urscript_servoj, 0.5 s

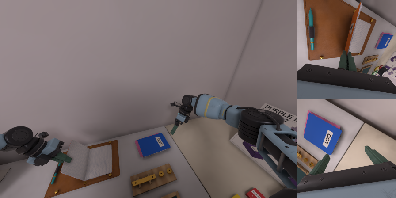R joints 102 41 -95 50 111 -72 -38, 626 -354 80, 5 33 -94, 69 -69 -21, 110. L joints 116 43 -119 77 131 -55 15, 570 234 104, 0 -49 -87, -1 -87 49, 2. Torso joints 453. Base. Camera 172 -28 595, 83 -27 -49, -31 -95 0
servoj([1.7725, 0.7077, -1.6559, 0.8806, 1.9365, -1.2524, -0.6718]) # right
rq_move(1) # right
servoj([2.0317, 0.7440, -2.0726, 1.3407, 2.2938, -0.9544, 0.2628]) # left
rq_move(249) # left
set_torso([0.453])
set_base([0.000, 0.000, 0.0000])

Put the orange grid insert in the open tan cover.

servoj([2.0248, 0.7286, -2.0654, 1.3198, 2.2984, -0.9644, 0.2526]) # left
rq_move(254) # left
